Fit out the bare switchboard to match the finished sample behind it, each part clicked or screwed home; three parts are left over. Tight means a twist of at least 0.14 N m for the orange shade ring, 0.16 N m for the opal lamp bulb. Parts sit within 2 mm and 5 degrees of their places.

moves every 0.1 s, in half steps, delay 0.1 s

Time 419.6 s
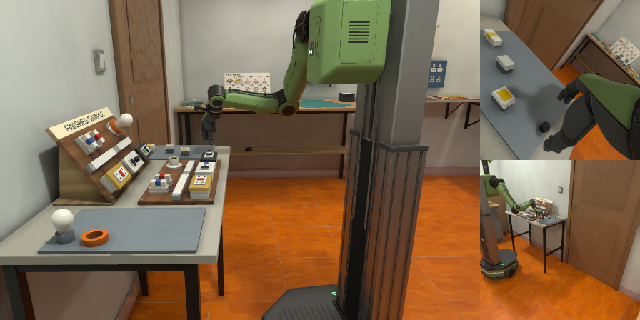C516 R464584608500600503468497595075t515503624i523592626m506594625r490540566e544545600

Rt500513500i500488500m500488500
Rt500511500i500487500m500488500
Rt500509500i500488500m500488500
Rt500499500i500496500m500496500
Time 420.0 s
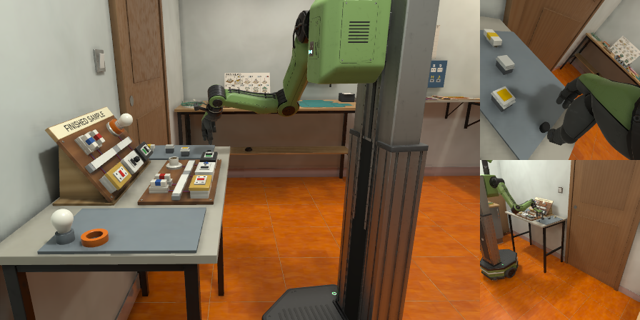C516 R464584608500600503468497595047t515518625i523580625m506579625r490540566e544545600

Rt501510498i500494499m500495498r500501498
Rt500502500i500496500m500496500r500501500
Rt500503500
Rt500505499i500498500m500498500
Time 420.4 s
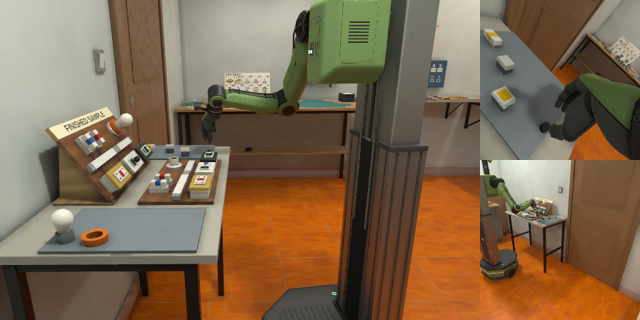C516 R464584608500600503468497595031t516525624i523571625m506571624r490541565e544545600

Rt501522494i499490498m500491497r500500497
Rt500505499i500497500m500497499r500499499
Rt499492502i501502501m500503501r500499501
hold
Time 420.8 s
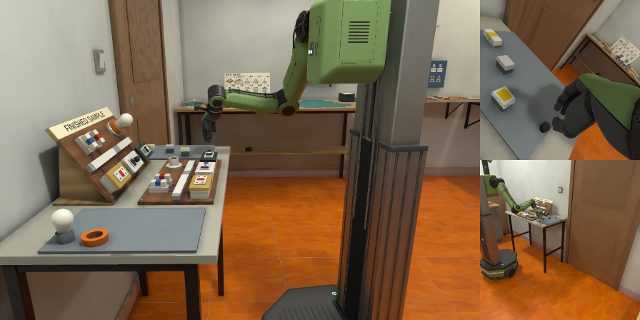C516 R464584608500600503468497595011t516538621i523565624m506564623r490541564e544545600

hold
hold
R501504494497508499500
R502506492496514501500
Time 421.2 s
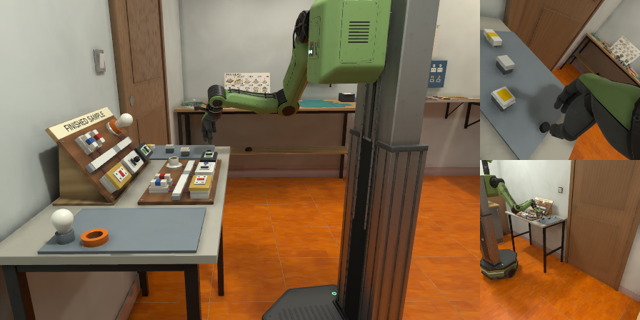C516 R464584608500600503468497595029t515525624i524569626m506569625r490540566e544545600

R500504493496512501500
hold
R500500500
hold
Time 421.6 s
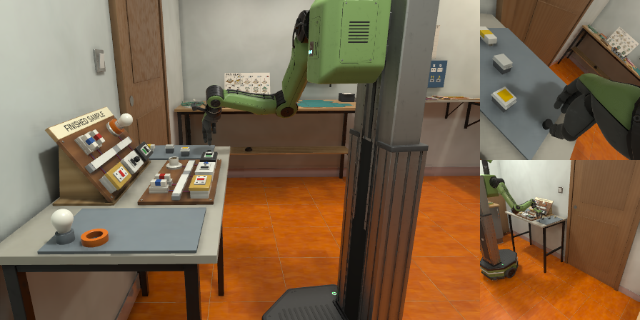C516 R464585607500600500476500597030t515525624i524569626m506569625r490540566e543546599

hold
hold
R500512500500492500500
R500524500500484500500
R502534499500480500500
